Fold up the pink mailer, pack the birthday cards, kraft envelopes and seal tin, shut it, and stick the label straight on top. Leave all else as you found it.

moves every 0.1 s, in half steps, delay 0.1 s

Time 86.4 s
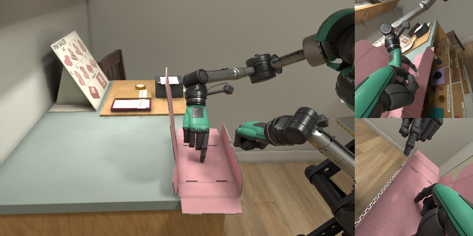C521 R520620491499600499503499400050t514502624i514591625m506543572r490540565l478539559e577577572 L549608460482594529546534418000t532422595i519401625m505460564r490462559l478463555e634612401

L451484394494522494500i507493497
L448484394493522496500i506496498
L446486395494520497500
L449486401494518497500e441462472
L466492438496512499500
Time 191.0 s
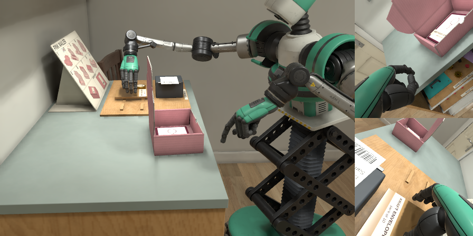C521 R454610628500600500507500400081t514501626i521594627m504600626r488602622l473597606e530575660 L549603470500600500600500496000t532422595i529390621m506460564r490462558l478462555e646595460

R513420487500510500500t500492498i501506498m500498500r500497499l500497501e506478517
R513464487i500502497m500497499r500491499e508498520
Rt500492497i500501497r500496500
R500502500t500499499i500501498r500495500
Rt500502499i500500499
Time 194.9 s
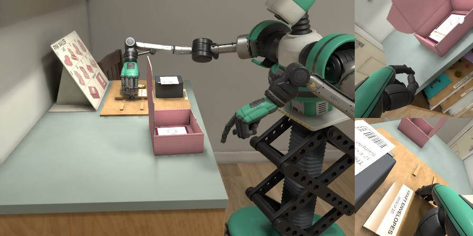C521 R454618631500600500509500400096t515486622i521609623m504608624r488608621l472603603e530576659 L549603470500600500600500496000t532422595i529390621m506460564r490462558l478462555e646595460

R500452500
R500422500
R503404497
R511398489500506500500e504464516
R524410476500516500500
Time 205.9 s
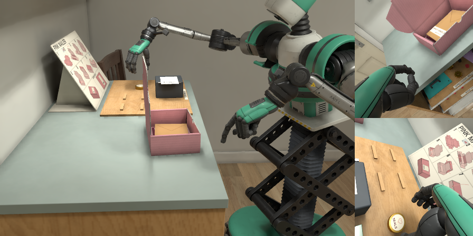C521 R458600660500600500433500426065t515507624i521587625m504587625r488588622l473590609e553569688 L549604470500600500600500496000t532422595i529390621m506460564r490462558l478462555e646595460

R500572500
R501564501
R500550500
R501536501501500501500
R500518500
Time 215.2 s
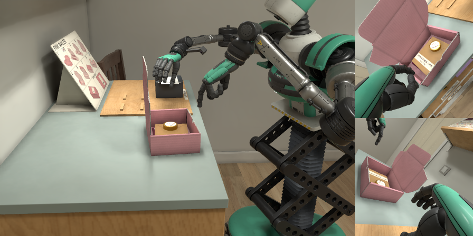C521 R493593589480587454466450421062t515508625i521586625m504585625r488586622l472588609e563566695 L533585497517598496597482481000t532422595i529390621m506460564r490462558l478462555e606582457

hold
hold
hold
R503500500
hold
L501500499
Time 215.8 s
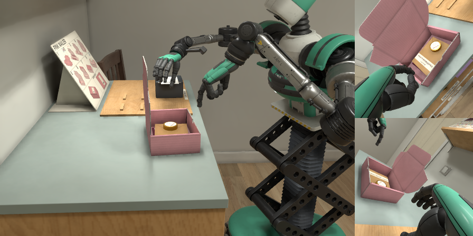C521 R493593589480587454466450420062t515508625i521586625m504585625r488586622l472588609e563566695 L533585497517598497597483481000t532422595i529390621m506460564r490462558l478462555e606582457

R500500500
hold
hold
Rt510505501i500507499m500503500
Rt538526496i501519497m500517502r499508500l500502499
Rt553550481i504542485m500543495r498527497l496509497
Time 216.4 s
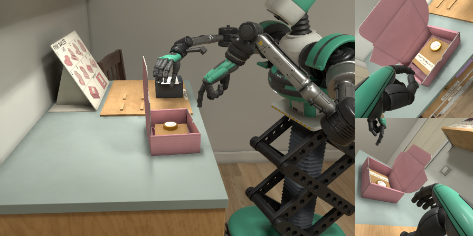C521 R493594589480587454466450420062t518509625i521587625m504586625r488586622l472588609e563566695 L533585497517599497597483481000t532422595i529390621m506460564r490462558l478462555e606582457

Rt541567463i505543478m500550486r497540490l491523488
Rt502570455i503528482m500544477r496542481l490529480
Rt487546468i502513490m501521486l493520484
Rt487520486i501508493m501508493r498512490
Rt492505499i501501498m500499502r499507493l498504495
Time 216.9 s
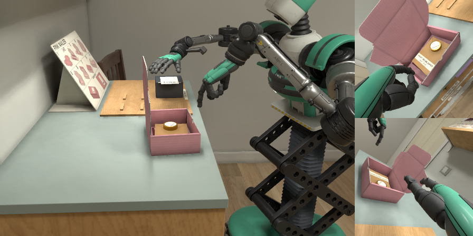C521 R493594589480587454466450420035t570591582i526636604m504646609r484634608l463615594e563566695 L533585497517598497597483481000t532422595i529390621m506460564r490462558l478462555e606582457

Rt495495508i501491508m500461520r501486510l500497502
Rt490488514i502479516m500408506r504432517l504465517
Rt482482515i502474517m501400460r507400484l514426502
Rt476485510m501439441r506423446l515426467
Rt479492504m501484459r503469444l504459453
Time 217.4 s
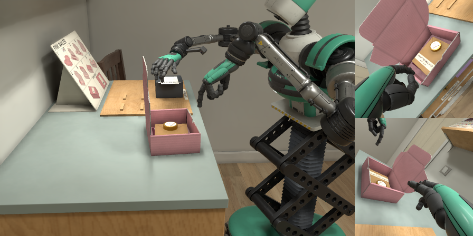C521 R493594589480587454466450420000t556591588i528625613m504575622r485592621l466596602e563566695 L533585497517599497597483481000t532422595i529390621m506460564r490462558l478462555e606582457

Rt488494500i500496502
Ri500499501m500500494l504501488
Rt498491495i500499501m500501495r500500497 L497500500499500499500
Rt500492500 L484510507490496487500e467484507
Rt499496500l500500499 L467522513480488475500e438464517
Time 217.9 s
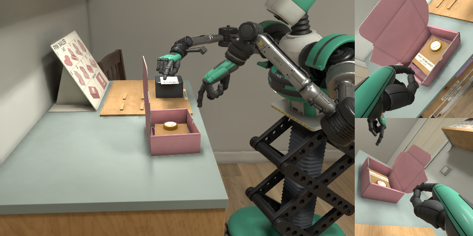C521 R493594589480587454466450420000t533582594i529611621m506539565r490537559l478537556e563566695 L533585497517598496597482481000t532422595i529390621m506460564r490462558l478462555e606582457

Ri500499500 L456530518473484465500e417452530
L453530518469482463500e414450538
L455532520469484463500e414450547
L459534518469484463500e421446551
L463536517469484463500e432436554
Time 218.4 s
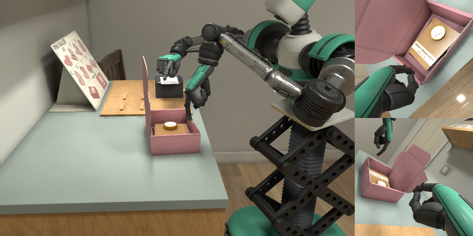C521 R493594589480587454466450420000t532579594i529610621m506540564r490537558l478537555e563566695 L524592500546586479588453500000t532422595i529390621m506460564r490462558l478462555e587571465

L470540513469482463500e438434559
L477544511470484465500e445444564
L483550508473486467500e446462568
L490548504480490480500e466476548
L497544500e489486520
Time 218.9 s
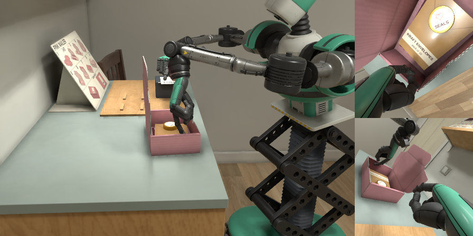C521 R493594589480587454466450420000t532578594i529610621m506540564r490537558l478537555e563566695 L518602503574559468567431527000t532422595i529390621m506460564r490462558l478462555e570557481

L501528499e501492501
L503514500501500501500
L501504504
L501500510e497496503
R500500500 L503498514e499488504
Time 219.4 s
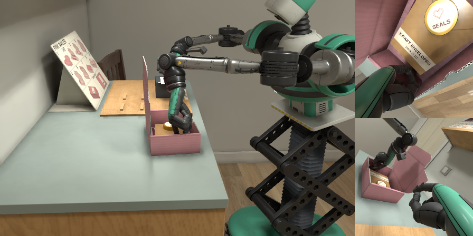C521 R493594589480587454466450420000t532578594i529610621m506540564r490537558l478537555e563566695 L517608503577555468564430531000t532422595i529390621m506460564r490462558l478462555e569555484

L507498513e499484504
L508498511e499486504
L508500511e500488503
Le501490501
L501498504
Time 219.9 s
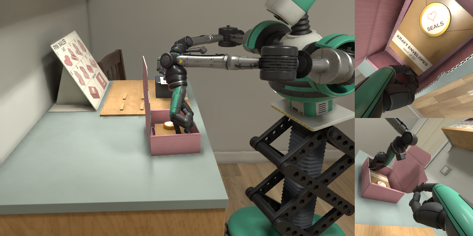C521 R493594589480587454466450420000t532578594i529610621m506540564r490537558l478537555e563566695 L519608506577555468564430531000t532422595i529390621m506460564r490462558l478462555e568552485

L496484504504500501500
L489468506507498504500e504474504
L476468518517494514500e506470503
L463482534528492523500
L456492544537490528500
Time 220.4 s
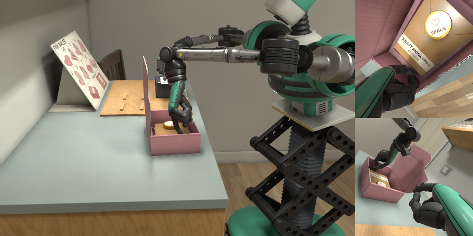C521 R493594589480587454466450420000t532578594i529610621m506540564r490537558l478537555e563566695 L516604509575561472566431528000t532422595i529390621m506460564r490462558l478462555e569547486

L455496542538488530500
L455496542540488531500
L458496542538488530500
L470498530527492521500
L487498513
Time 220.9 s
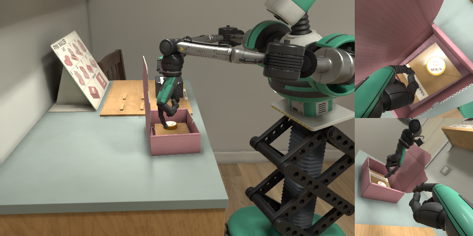C521 R493594589480587454466450420000t532578594i529610621m506540564r490537558l478537555e563566695 L504603521558582503581443514000t532422595i529390621m506460564r490462558l478462555e571550482

hold
hold
R463500480507506496500 L500504500
R424502460514512492500 L500508500
R402504448517516492500 L499512501
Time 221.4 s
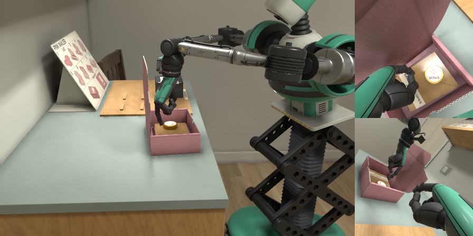C521 R491594588480588456464452420000t532578594i529610621m506540564r490537558l478537555e561568694 L502603523554584508583446513000t532422595i529390621m506460564r490462558l478462555e571551481

R407504446516514493500e412534421 L497514500
R421504443511510497500e425520422 L500518500
R438504441e441516429 L503524500
R466508446e460514449 L503532500
R493508459 L500534500
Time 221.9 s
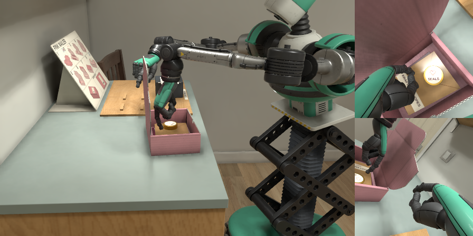C521 R470595574482593467454463419000t532578594i529610621m506540564r490537558l478537555e540578674 L502608523554584508583445513000t532422595i529390621m506460564r490462558l478462555e571553481

R527502482 L500522500
R551496503
R562496506
R565496497 Li501495499
R562500483 L504518499
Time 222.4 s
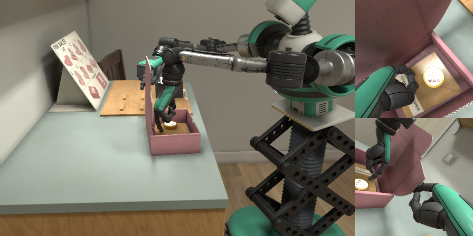C521 R477595570481593467454462420000t532578594i528609621m506540564r490537558l478537555e540578675 L501610523551586508585448513000t532422595i528394622m506460564r490462558l478462555e572555480

R558502470i501501500 Li502493498
R547508456
R533510445i503502500 Li503492497
R509508435501504499500i504503499 Li503492497
R486504432501510499500 Li503491497
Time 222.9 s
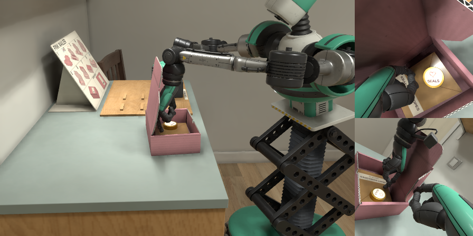C521 R490595564480592467454462420000t532578594i526608622m506540564r490537558l478537555e541579675 L501610523551586508585449513000t532422595i527394623m506460564r490462558l478462555e572555479

R468502436501518499500i504503499e460510435 Li503491496
R458502443501522499500i503503498
R453506456501518501500 Li503490496
R456508470501512501500i501504498 Li503490496
R469508486 Li503489496
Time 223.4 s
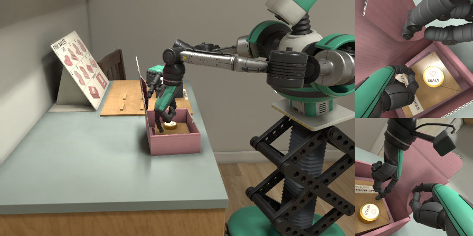C521 R484596549477593470443462427000t532578594i531608622m506540564r490537558l478537555e532582660 L502610523551586508585449513000t532422595i528393622m506460564r490462558l478462555e572555479

Li503488495
Ri499505498
Li503488495
Ri498505498 Li503488494
R497502500i498505498 Li504487494
R520500514500494500500i498505498
R541496533500488500500i498505499
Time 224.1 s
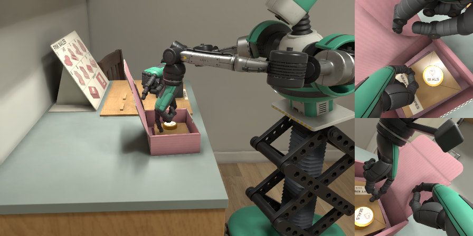C521 R481597547476593471442462428000t532578594i530609621m506540564r490537558l478537555e531582658 L502610523551586508585449513000t532422595i529392622m506460564r490462558l478462555e572555479

R545496554500484497500i498503499 Li503487494
R532496569500482497500i498501500 Li503486494
R510496581500484497500i499500500
R496494586501488499500i500498501 Li503486493
R510486583503498497500i501496501
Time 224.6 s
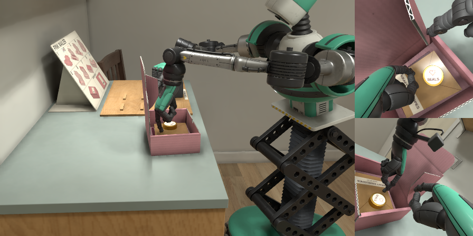C521 R490595561480593468451462421000t532578594i528614620m506540564r490537558l478537555e539579673 L502610523551586508585449513000t532422595i529392622m506460564r490462558l478462555e572555479

R537482576506508494500 Li503486493
R557480571507514493500
R559480562510516493500
R538488538 Li504485493
R511496514
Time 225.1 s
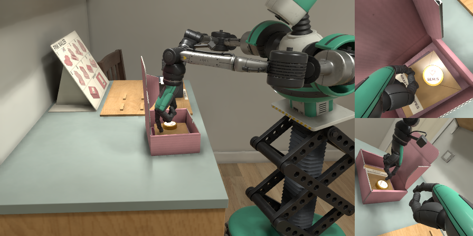C521 R500591581481594473445467423000t532578594i529610621m506540564r490537558l478537555e554570689 L502610523551586508585448513000t532422595i529391621m506460564r490462558l478462555e572555479

hold
hold
R496502499
hold
Rt500497503i500501500m500500501
Rt501481519i498507497m500502514r500498504l501500501 Li503485492
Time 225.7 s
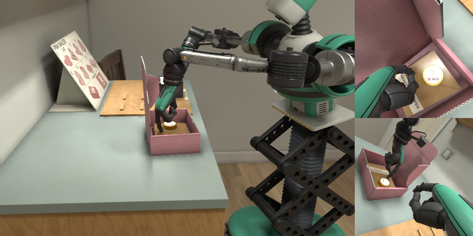C521 R502590583481595475444469423000t532578594i529610621m506540564r490537558l478537555e556568691 L502610523551586508585449513000t532422595i529391622m506460564r490462558l478462555e572555479

Rt496440533i495513492m499521541r499506532l501498515
Rt486405516i493515489m499560548r496541555l497517544
Rt483410492i495513489m499579528r498580543l493562544 Li503486494
Rt488443480m499562503r499584511l490584513
Rm500530494l492567483
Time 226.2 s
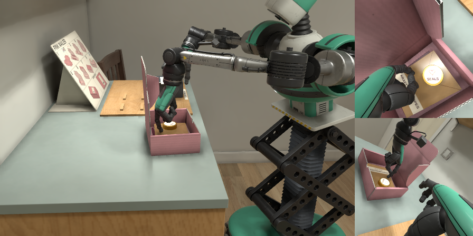C521 R502590583481595475444469423096t520487622i522626610m504595617r487577615l474557602e556568691 L502610523551586508585448513000t532422595i529391621m506460564r490462558l478462555e572555479

Rm500515494l498530480 Li504485493
Rt500498498r500507496l501509490 Li504485492
Li504484491
hold
Rt498500499 L500508500i504485492
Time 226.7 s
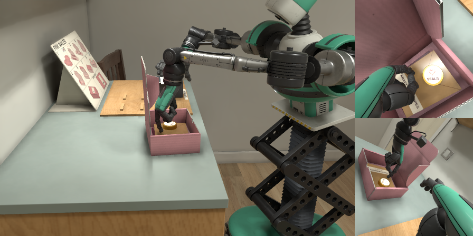C521 R502590583481595475444469423096t516463607i521630607m504630608r488631605l469624584e556568691 L502610523551586508585449513000t532422595i529391621m506460564r490462558l478462555e572555479

R496502499t499500499 L500480500i503486493
R503498486499504501500 L508450492501504499500i503487493
R523486460497512503500e473506482 L534426472500514514500i499503502
R544478434494520506500 L562424452499524530500i497511506
R551474418493524507500 L572434436500532537500i497512507
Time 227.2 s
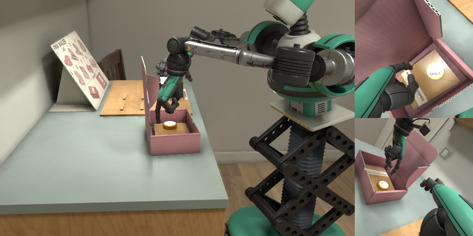C521 R504589578479594475440467427096t515464606i521630607m504631608r488631605l469625583e554569689 L506600520547588504588453508000t532422595i531379616m506460564r490462558l478462555e575551475

R544476417492524508500 L562450426503534540500i498508504
R528480424490522513500 L542472418507536538500
R518486431490520516500 L527488411508538537500
R514488435490518516500e448522414 L518498405511540537500e612532456
R513490436490516516500e456516414 L516498402514540537500
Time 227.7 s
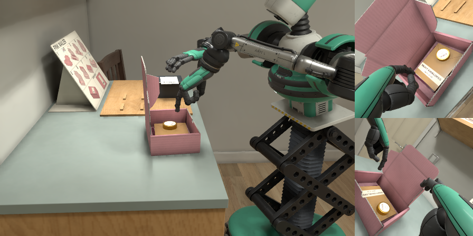C521 R512583559465589472431455443096t515464606i521630607m504631608r488631605l469625583e536577670 L517591499513599499596487477000t532422595i529390621m506460564r490462558l478462555e605554455

R510490436490516516500e462516411 L514500401514538537500
R503494429489518517500e466518401 L506504401514538537500
R486502415489520517500e472518390 L490510400513538535500
R469508404489520520500e480514387 L472512401516536533500
R452516398492520520500e489512390 L453518408516530527500
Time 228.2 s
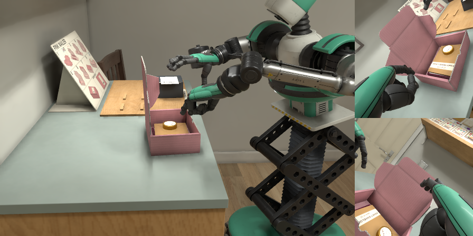C521 R512581542450581470430442458096t515464606i521630607m504631608r488631605l469625583e526581645 L517591477486598511584518449000t532422595i529390621m506460564r490462558l478462555e625561451

R439526405490518521500e497512404 L438518426513524521500
R429536424489516525500e504516434 L422518450508518514500
R429544449487512530500e509520460 L412514474506512508500
R438550472489508528500 L408510499
R452556489490504524500 L414510516499500501500
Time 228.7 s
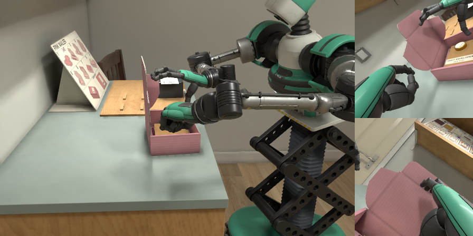C521 R495588519429564472440423476096t515464606i521630607m504631608r488631605l469625583e526585624 L498596460473593527568538437000t532422595i529390621m506460564r490462558l478462555e607566454

R469556497492500520500 L422508530
R483554503494500514500 L441506537
R492550503497500508500e506518503 L473502541
R499538501e503510500 L497500534
R500520500 L507500518
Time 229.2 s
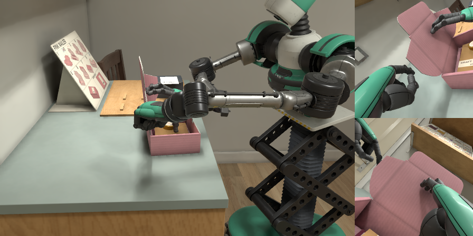C521 R489601518420552469451415482096t514464606i521630607m504631608r488631605l469625583e528591623 L483598469473593526568537437000t532422595i529390621m506460564r490462558l478462555e590567463

Rt501499500
hold
Rt502496498
hold
Rt503495497m500499500
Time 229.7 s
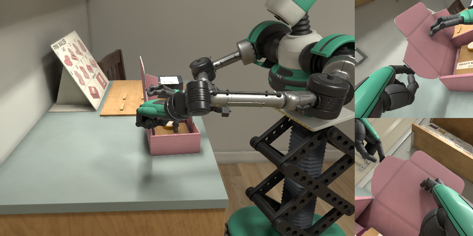C521 R489601518421554470450416481096t514467608i521630607m504631608r488631605l469625583e528591623 L484597470473593525568537437000t532422595i529390621m506460564r490462558l478462555e592567461

Rt503494497 L496500499
Rt502494496
L496502499
Rt502494495
R497516500r499499500
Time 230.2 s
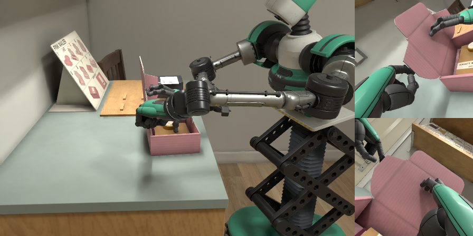C521 R489601518421554470450416481096t515466608i521630607m504630608r488631605l469625583e528591623 L484597470473593525568537437000t532422595i529390621m506460564r490462558l478462555e591567461

Rt501494494
Rt502493494 L517500500
Rt503493493 L541498504
Rt501493493 L558498510e569494465
Rt502492492 L557498520
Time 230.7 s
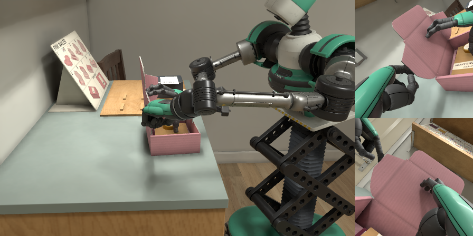C521 R489601518421554470449416481096t515466608i521630607m504630608r487631604l469625583e528591623 L489597471473593525568537437000t532422595i528390621m506460564r490462558l478462555e596567459

Rt501492493 L549498533
Rt501492493 L541498544i502501500
Rt501491492m500501501r501501500 L527502552
L511508559i503501500
Rt502490491 L491510562500496500500i504500500
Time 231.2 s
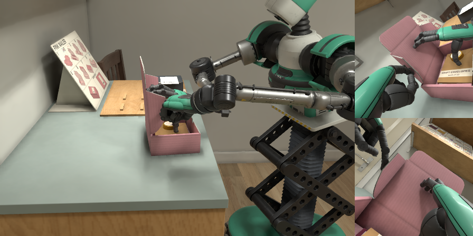C521 R489601518421553470450415481096t514465607i521630607m504630608r488631604l469625583e528592623 L500597480472593525568537437000t532422595i527391622m506460564r490462558l478462555e610566453

L476508558500490500500i504499500
Rt503489491r500499500 L460504548500482500500e477488506
L449504537500478500500i502497499
Rt503489490 L448504524500482500500
L453506513500488500500i500496498
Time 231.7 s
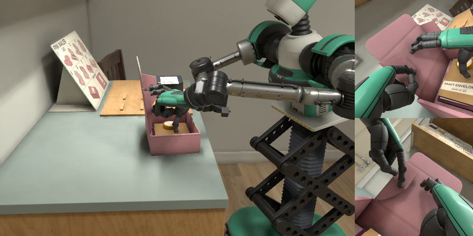C521 R489601518421553470450415481096t514464606i521630607m504631609r488631604l469625583e528591623 L492598493469593522576537447000t532422595i531393622m506460564r490462558l478462555e607565454

Rt503489490 L469506503
Li499495498
hold
Rt503488489 Li498495499
Li498495498
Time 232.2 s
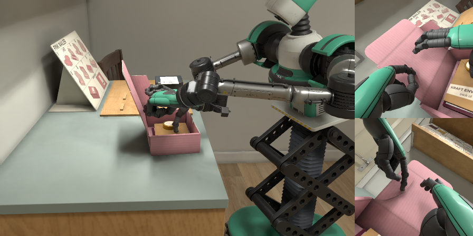C521 R489601518421553470450415481096t514464606i521630607m504631609r488630604l469625583e528591623 L488599494468593521577538449000t532422595i531393622m506460564r490462558l478462555e602565456

Li498493498
Rt503488489 L496502499i498493498
Li497493497
Li497493497
L499500499
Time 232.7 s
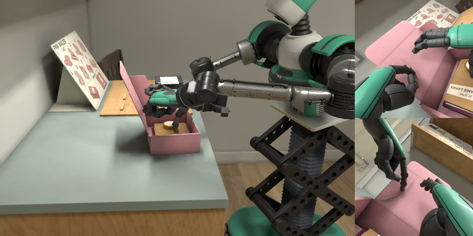C521 R489601518421553470450415481096t515464605i521630607m504631609r488630604l469625583e528591623 L487599494468593521577538449000t532422595i529391622m506460564r490462558l478462555e602565456

L521498490499504499500
L551496480499510499500
L565496460500516500500
L561496442500518500500
Rt502488488 L544494422501516499500i500501500e530500493
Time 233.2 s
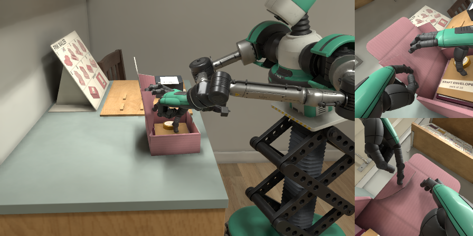C521 R489601518421553470450415481096t515463605i521630607m504631609r488630604l469625583e528591623 L497598489470593523573538443000t532422595i527385619m506460564r490462558l478462555e609566453

L528488412500510497500i501503501
Rt501488488 L542474429499494496500i502505502
Rm500500499 L569464456496476493500
L588450475496464493500
L588450483496462493500
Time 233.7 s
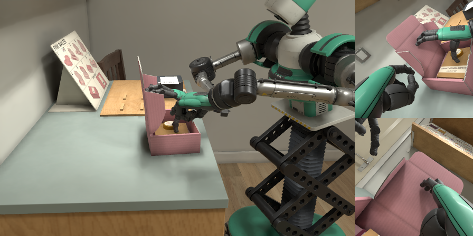C521 R488601518421553470450415481096t514463605i521630607m504631608r488630604l469625583e528591623 L511592473472594520577534446000t532422595i529390621m506460564r490462558l478462555e621564451

L561468490497474494500
L524488496
L499500499500498497500
Rt502488489
hold
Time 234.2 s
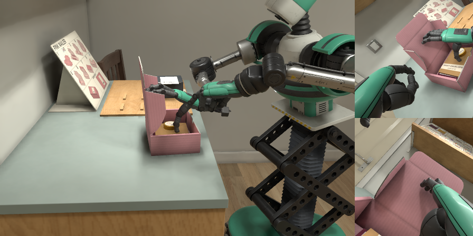C521 R489601518421554470450416481096t514463605i521630607m504631608r488630604l469625583e528591623 L521586471472595513586531458000t532422595i529390621m506460564r490462558l478462555e637562451

hold
Rt503489489 Lt500504505i499501501m500501503
Lt498523521i497502502m500502517r500505507l501502503
Lt492551530i494503502m499481548r499498537l502505519
Rt502489489 Lt488572523i494504502m499451555r497467560l499486546
Lt486564507i495503501m499440538r498429550l493448548
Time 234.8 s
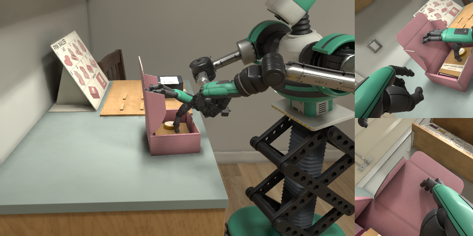C521 R489601518421554470450416481096t515463605i521630607m504631608r488630604l469625583e528591623 L521586471472595513586531458019t528457622i524392623m505454602r489466585l480468569e636562451

Lt489542497r498435522l493433525
Lt494519496m500477500l497455501
Lm500489499r500489498l500483495
Ll500493496
hold
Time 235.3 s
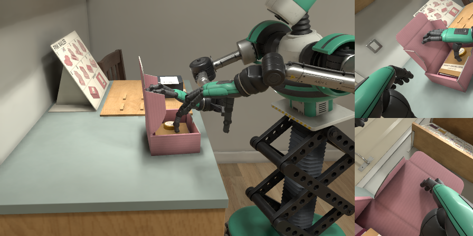C521 R489601518421554470450416481096t515463605i521630607m504631608r488630604l469625583e528591623 L521586471472595513585531458096t515512623i521395624m504395625r487394622l473403606e636562451

Ll499493497
hold
hold
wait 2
Ll500501501
hold
